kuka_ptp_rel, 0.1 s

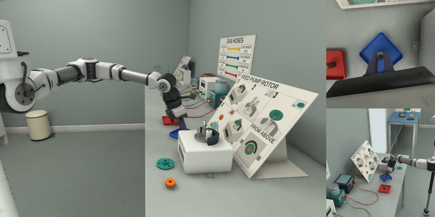R joints -20 95 96 104 100 67 -42, 719 -321 35, 25 -26 -93, -71 -70 0, 18. Torso joints 628. Camera 4 -609 382, 83 46 -31, 48 -88 1

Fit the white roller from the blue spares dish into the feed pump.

PTP_REL {A1 0.27, A2 1.19, A3 -1.44, A4 0.71, A5 -1.42, A6 1.09, A7 -0.26}
GRIP(0.3)
